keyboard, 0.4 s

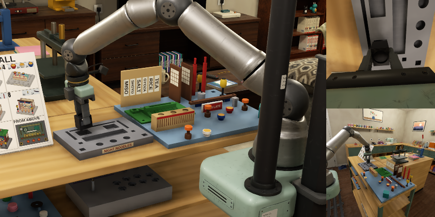R -231 628 1562, 9 99 7, 57 0 -82, 35. Base. Camera 701, 1 35 94, 100 -4 0

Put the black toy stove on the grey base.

> f14 s1 e1 x10
